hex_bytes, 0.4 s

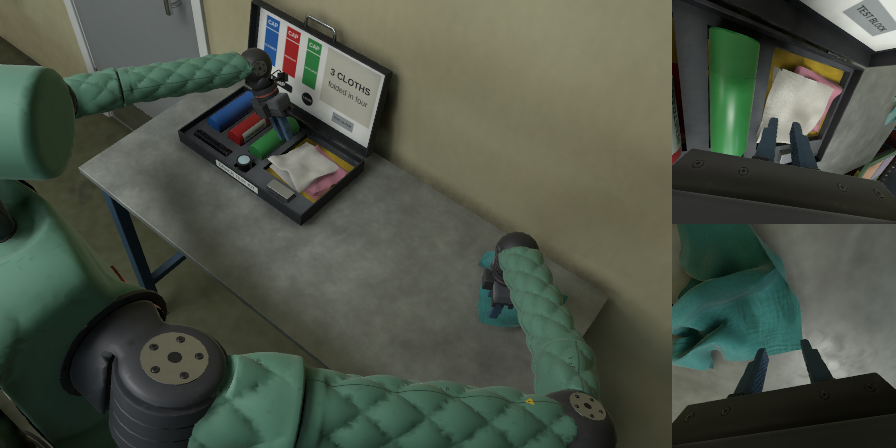R 411 1269 753, -1 100 0, -13 0 -99, 46. L -98 1225 1249, 36 88 -30, 68 -47 -56, 18. Base. Camera 1317, 3 79 61, 100 -3 0

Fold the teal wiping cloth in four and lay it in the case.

8387D18A27F97F292B956800800800800800800D56800800800
